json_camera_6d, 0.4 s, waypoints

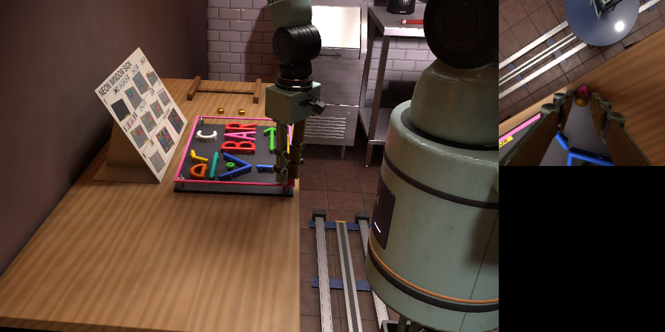R 101 16 1273, -2 88 48, -69 34 -64, 35. Base. Camera 694, 2 -88 -48
{"arm": {"position": [0.101, 0.016, 1.273], "rotation": [0.725, 0.346, -0.595, -0.688, 0.338, -0.642], "gripper": 0.035}, "base": [0.000, 0.000, 0.000]}

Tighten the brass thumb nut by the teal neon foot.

{"arm": {"position": [0.101, 0.016, 1.273], "rotation": [0.952, 0.165, -0.257, -0.304, 0.454, -0.837], "gripper": 0.035}, "base": [0.000, 0.000, 0.000]}
